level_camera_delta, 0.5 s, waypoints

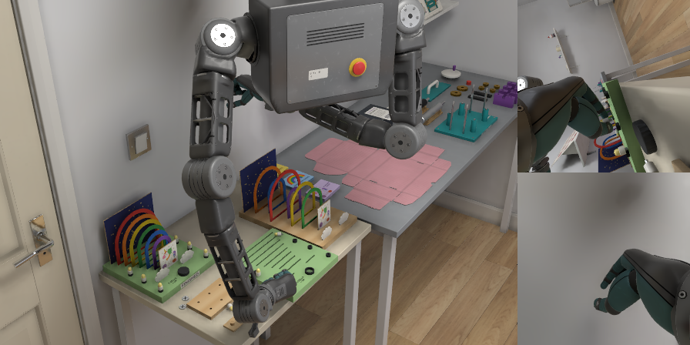R -119 841 1910, -74 61 27, -44 -75 49, 11, tips 15 29 124, 15 65 126, 6 44 74, -10 40 66. L 17 1199 1468, -19 33 93, -98 3 -22, 2, tips 16 -34 125, 16 -58 126, 7 -44 67, -10 -42 60. Base. Camera 1244, -1 50 87, 100 3 0

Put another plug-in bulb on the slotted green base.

R500500500500500500501t500500500i500500500m500500500r500500499 L496503502500499501498t501495499i501505499m500500500r500500500 B500500500
